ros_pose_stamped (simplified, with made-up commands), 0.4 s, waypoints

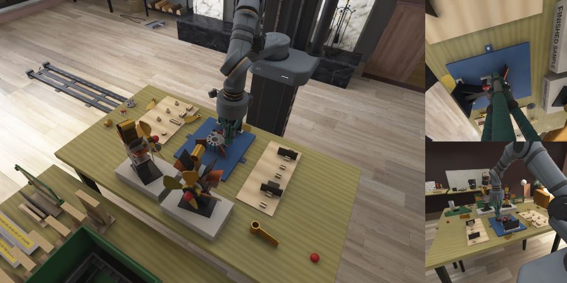R 600 63 80, 1 -1 -100, 88 48 1, 4. Base. Camera 1177 339 745, -59 -35 -73, -52 85 1
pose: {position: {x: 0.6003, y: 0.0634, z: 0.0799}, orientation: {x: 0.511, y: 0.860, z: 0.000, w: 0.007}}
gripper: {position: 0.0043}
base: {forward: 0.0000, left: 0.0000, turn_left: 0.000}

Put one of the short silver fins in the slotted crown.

pose: {position: {x: 0.6003, y: 0.0634, z: 0.0657}, orientation: {x: 0.510, y: 0.860, z: 0.000, w: 0.007}}
gripper: {position: 0.0004}
base: {forward: 0.0000, left: -0.0001, turn_left: 0.000}
